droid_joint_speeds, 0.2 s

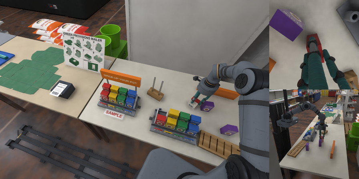R joints 35 -56 54 79 -15 54 82, 607 65 77, 0 -1 -100, -97 -26 0, 42. Torso joints 792. Base. Camera 3 207 817, 50 31 -81, 52 -85 0

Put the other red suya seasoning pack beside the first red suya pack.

[-0.01, -0.05, -0.24, 0.11, -0.04, 0.15, -0.39, 0.70, 0.000, 0.000, 0.000, 0.00]
